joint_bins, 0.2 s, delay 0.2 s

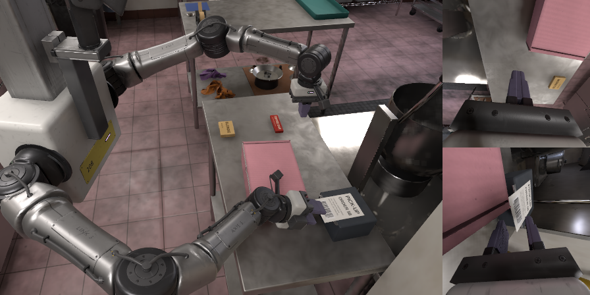R joints 93 31 -107 91 24 -38 -7, 709 -92 89, 85 31 -42, 40 14 91, 34. L joints 111 23 -113 55 114 -90 -51, 678 221 187, 0 0 -100, -98 -19 0, 0. Torso joints 238. Base. Camera 530 -600 778, -10 72 -69, 99 14 0

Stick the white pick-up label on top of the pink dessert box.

128 123 127 118 132 132 125 91 128 128 128 128 128 128 128 0 128 128 128 128
